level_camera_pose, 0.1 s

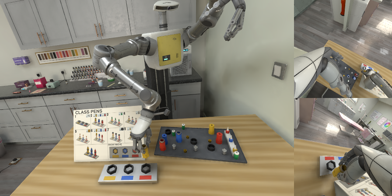R -73 486 533, -1 100 0, -67 0 -74, 21, tips 15 29 134, 26 66 135, 7 68 135, -11 47 60. L 251 7 603, -67 73 13, -52 -59 62, 104, tips 9 10 133, 25 -112 135, 6 -113 135, -11 -113 131. Base. Camera 593, -5 40 91, 99 12 0
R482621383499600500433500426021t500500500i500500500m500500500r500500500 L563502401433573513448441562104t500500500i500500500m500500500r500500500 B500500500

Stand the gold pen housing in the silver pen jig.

R468621380500600500429500429007t502517496i498492497m500493497r500499500
